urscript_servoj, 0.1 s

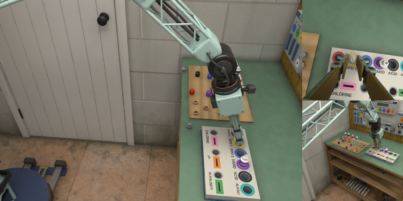R joints -4 66 68 -3 27 5, 1128 63 67, 34 0 -94, 1 -100 0, 27. Torso joints 221. Camera 887 -667 821, -9 76 -64, 99 11 0
servoj([-0.0636, 1.1482, 1.1803, -0.0446, 0.4628, 0.0862])
rq_move(216)
set_torso([0.221])

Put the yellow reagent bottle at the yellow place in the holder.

rq_move(201)
